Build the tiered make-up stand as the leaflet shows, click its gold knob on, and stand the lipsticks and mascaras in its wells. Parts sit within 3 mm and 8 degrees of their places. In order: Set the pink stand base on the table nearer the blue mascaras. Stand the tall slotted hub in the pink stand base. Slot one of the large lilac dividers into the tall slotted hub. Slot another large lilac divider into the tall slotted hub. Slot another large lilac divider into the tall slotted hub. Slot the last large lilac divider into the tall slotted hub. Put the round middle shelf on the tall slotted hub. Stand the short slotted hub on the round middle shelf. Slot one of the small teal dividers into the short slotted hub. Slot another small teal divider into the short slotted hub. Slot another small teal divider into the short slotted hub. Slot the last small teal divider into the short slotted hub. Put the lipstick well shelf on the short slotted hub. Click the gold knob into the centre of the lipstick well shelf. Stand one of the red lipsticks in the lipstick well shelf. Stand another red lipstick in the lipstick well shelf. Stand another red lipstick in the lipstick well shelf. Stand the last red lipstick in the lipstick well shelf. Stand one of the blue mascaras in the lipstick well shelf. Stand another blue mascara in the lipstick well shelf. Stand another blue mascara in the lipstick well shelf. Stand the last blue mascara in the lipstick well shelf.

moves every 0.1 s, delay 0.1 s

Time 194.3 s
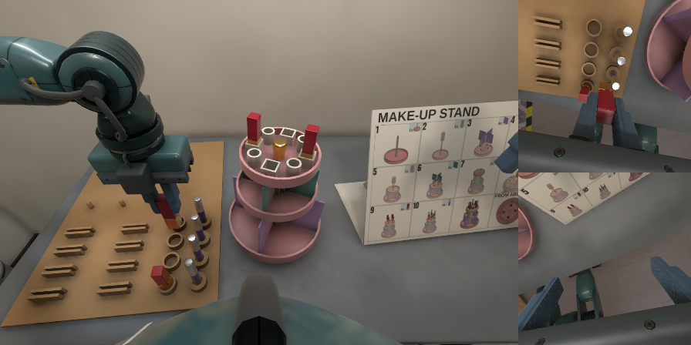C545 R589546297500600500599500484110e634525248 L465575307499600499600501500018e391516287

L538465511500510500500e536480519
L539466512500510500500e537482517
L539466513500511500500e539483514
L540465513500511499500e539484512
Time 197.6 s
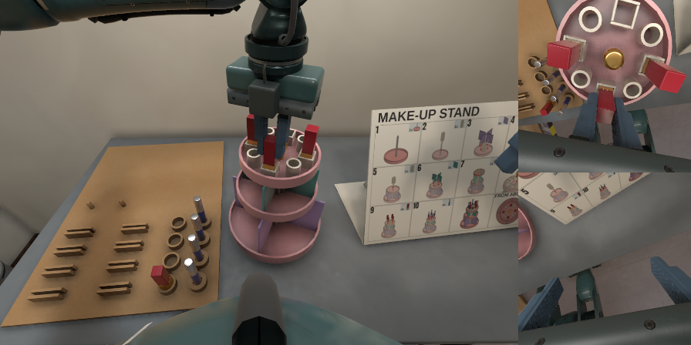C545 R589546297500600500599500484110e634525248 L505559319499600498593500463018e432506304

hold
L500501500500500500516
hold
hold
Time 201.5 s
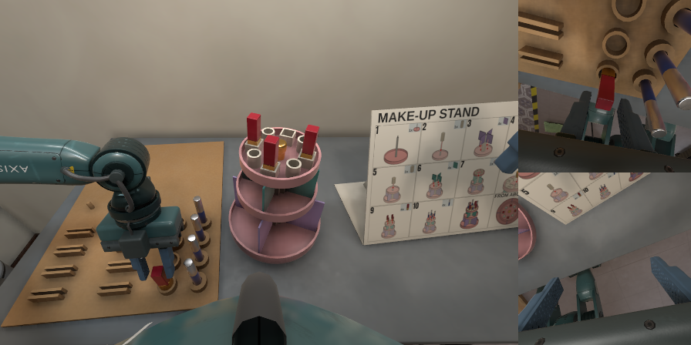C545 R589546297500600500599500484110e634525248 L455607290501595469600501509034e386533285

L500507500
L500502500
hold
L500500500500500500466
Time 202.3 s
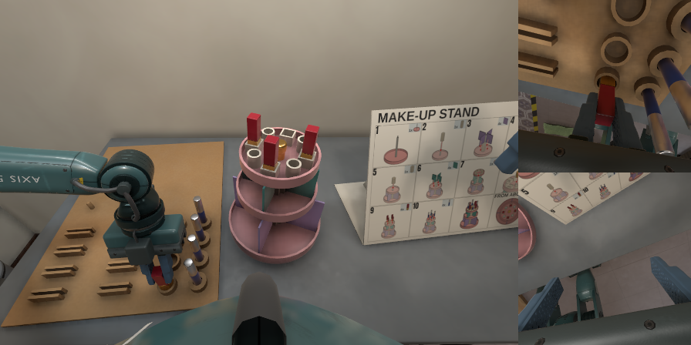C545 R589547297500600500599500484110e634525248 L455611290501595469600501509019e386535286

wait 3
L500489500
L500478500
L500468500
L501463500
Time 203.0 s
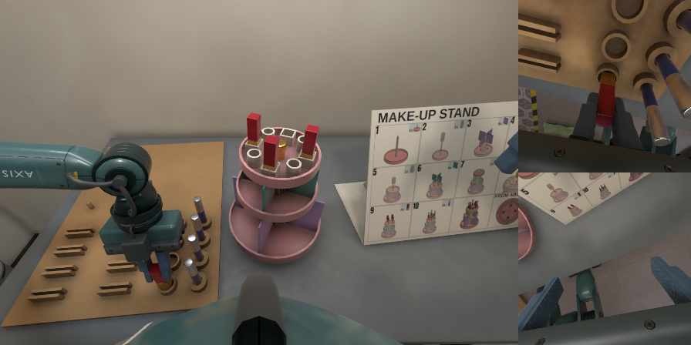C545 R589547297500600500599500484110e634525248 L456608290502595469600501509018e386533285

L502460502500499500500e498482495
L504459503499498500500e501480497
L507457506499496500500e503479499
L511457509500495500500e507481503
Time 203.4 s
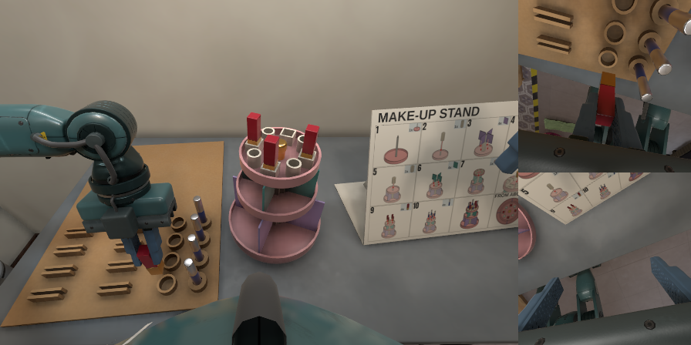C545 R589546297500600500599500484110e634525248 L456589291502595469599501510018e385526283

L516458512500492500500e511480506
L520459516500489500500e516479509
L526461522500486500500e521479513
L531464526500484499500e525480515
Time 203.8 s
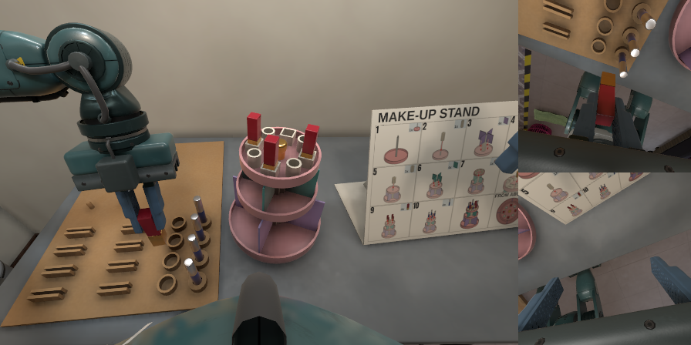C545 R589546297500600500599500484110e634525248 L463571296506595470598501522018e389517285

L535466528500483499500e528481516
L536467530500482499500e530481515
L537468531500481499500e532481513
L536469531500480500500
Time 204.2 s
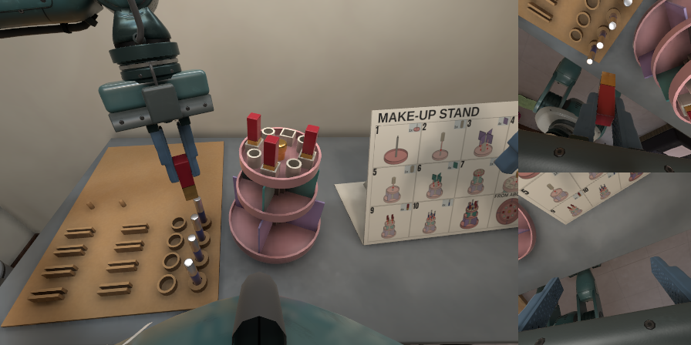C545 R589546297500600500599500484110e634525248 L477557308513595472589501545018e401509292

L536468531501480500500
L536468531501481499500
L536468531501481499500
L537468532500481500500
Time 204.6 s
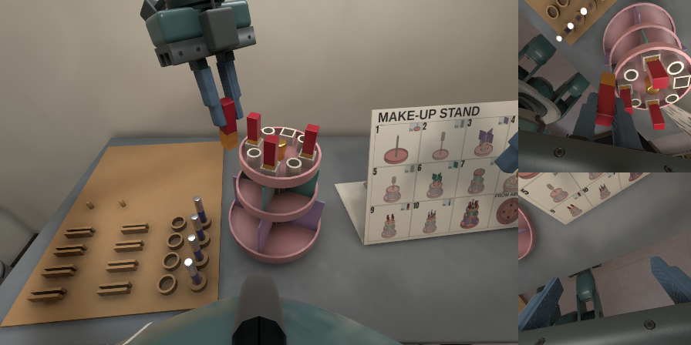C545 R589546297500600500599500484110e634525248 L492543321521595477573501569018e416501297

L536470532500481500500
L535475531501481499500
L531491528501483499500e538495502
L526508523501486500500
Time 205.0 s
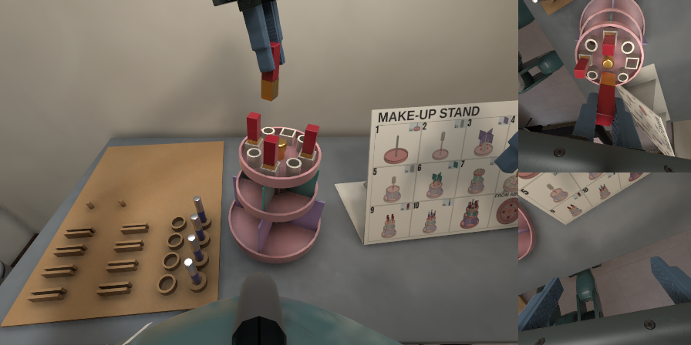C545 R589546297500600500599499484110e634525248 L506531333526595482554501584018e436496299

L517522516501491500500
L508529509501495500500
L503531504
L501529501
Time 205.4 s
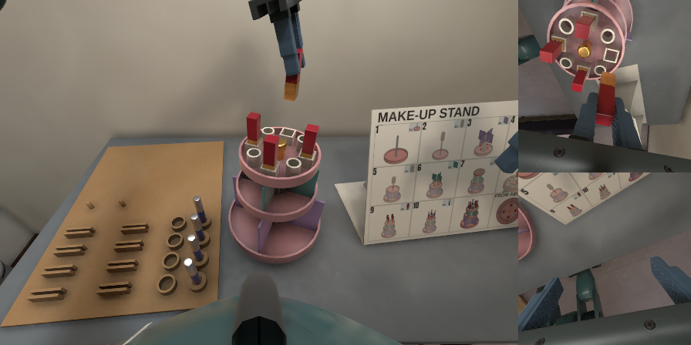C545 R589546297500600500599500484110e634525248 L515537342528595488537500593018e443499301

L500524500
L499518500
L499511500
hold
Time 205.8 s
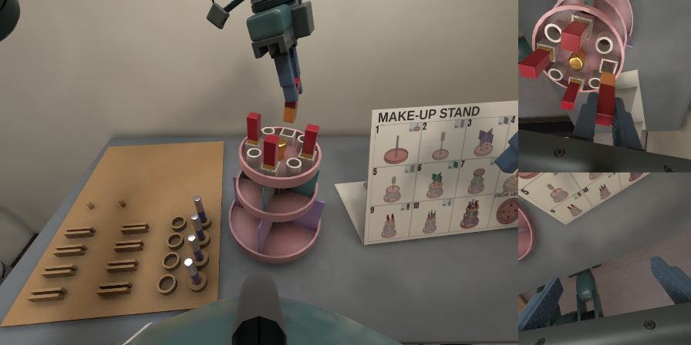C545 R589546297500600500599500484110e634525248 L516547342529595489537500593018e440503303

hold
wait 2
L500504500
L501508500499500500500
L500511500
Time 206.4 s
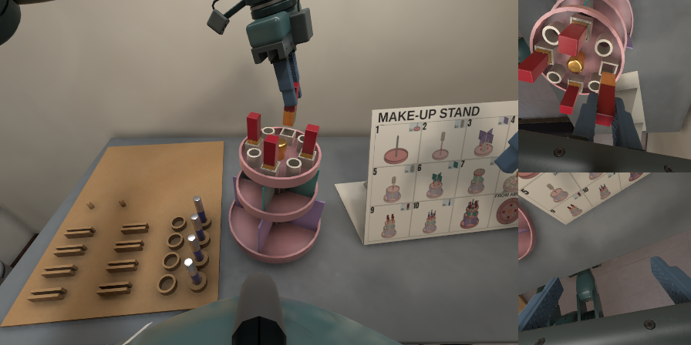C545 R589546297500600500599500484110e634525248 L516549342529595489537500593018e440503303

L500510500
L500508500
L500506501
L500505501
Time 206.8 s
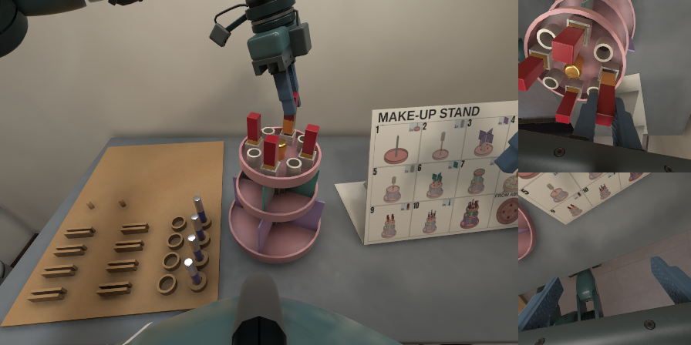C545 R589546297500600500599500484110e634525248 L516553342529595488537501593018e440505304

L500505500
L500508499
L500511500
L500510500
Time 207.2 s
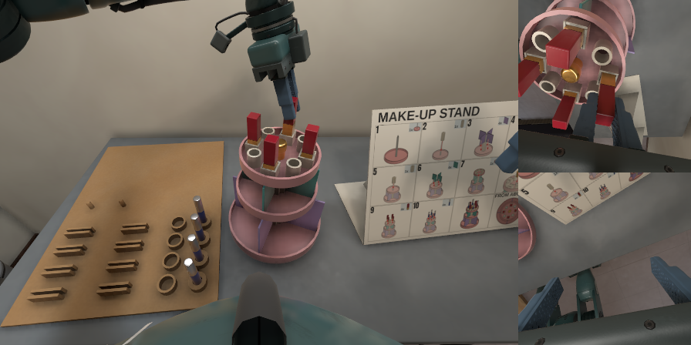C545 R589546297500600500599500484110e634525248 L516556342528595488537501593018e439506305

L500507500
L500504500
Le500498499
hold
